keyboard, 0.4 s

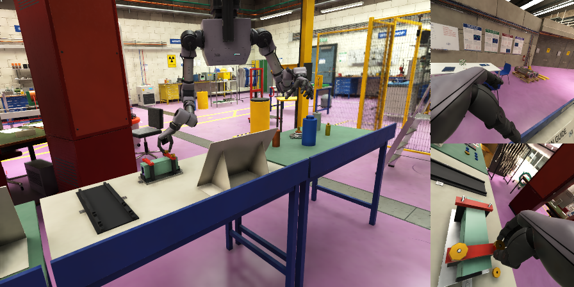R -304 440 1406, 1 100 -1, -100 0 -2, 16, tips 16 30 124, 22 63 125, 5 59 125, -12 43 56, -28 40 51. L 386 142 1269, -58 66 -48, -44 24 87, 96, tips 15 12 123, 26 -105 124, 5 -106 125, -16 -106 122, -40 -102 103. Base. Camera 569, -1 28 96, 100 4 0

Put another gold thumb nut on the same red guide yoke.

R> e41 x15
